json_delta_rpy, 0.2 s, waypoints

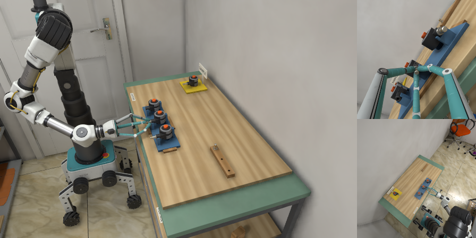R 340 -375 68, 100 -1 0, 0 0 -100, 6, tips 0 -10 199, 9 4 199, -7 4 198. Base. Camera 202 -1347 782, 23 78 -59, 95 -30 -3

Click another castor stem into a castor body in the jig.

{"arm": {"position": {"x": -1.6, "y": 1.0, "z": 0.3}, "rotation": {"roll": 0.0, "pitch": -0.1, "yaw": 0.0}, "grip": 0.00, "thumb": {"thumb_x": 0.0, "thumb_y": 11.9, "thumb_z": -4.2}, "index": {"index_x": -16.3, "index_y": -11.3, "index_z": -8.0}, "middle": {"middle_x": 14.0, "middle_y": -8.5, "middle_z": -5.8}}, "base": {"forward": 0.0, "left": -0.2, "turn_left": 0.0}}
